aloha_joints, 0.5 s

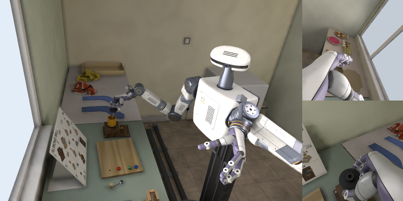R joints -4 27 37 115 29 -74 52, 481 -525 197, 54 30 -79, 49 -87 0, 35, tips 14 12 125, 15 81 126, 6 45 63, -10 43 56, -22 42 51. L joints 23 94 16 136 52 -98 147, 452 436 572, 92 -6 -39, -3 -100 7, 96, tips 15 12 123, 21 -106 124, 4 -106 125, -13 -107 122, -28 -104 102. Torso joints 832. Base. Camera 858 826 1040, -38 -79 -48, -92 40 8
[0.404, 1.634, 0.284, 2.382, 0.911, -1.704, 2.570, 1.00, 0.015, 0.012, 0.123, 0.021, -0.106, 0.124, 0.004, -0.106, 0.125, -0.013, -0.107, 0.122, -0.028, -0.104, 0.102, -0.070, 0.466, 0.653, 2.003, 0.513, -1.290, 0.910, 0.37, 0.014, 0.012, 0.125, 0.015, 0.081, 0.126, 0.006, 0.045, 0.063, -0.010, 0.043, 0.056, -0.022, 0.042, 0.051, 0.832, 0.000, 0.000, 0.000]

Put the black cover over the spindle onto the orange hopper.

[0.405, 1.633, 0.285, 2.382, 0.910, -1.706, 2.568, 1.00, 0.015, 0.012, 0.123, 0.021, -0.106, 0.124, 0.004, -0.106, 0.125, -0.013, -0.107, 0.122, -0.028, -0.104, 0.102, -0.075, 0.454, 0.647, 1.997, 0.504, -1.272, 0.905, 0.21, 0.016, 0.024, 0.124, 0.016, 0.069, 0.125, 0.006, 0.045, 0.063, -0.010, 0.043, 0.056, -0.021, 0.041, 0.051, 0.832, 0.000, 0.000, 0.000]
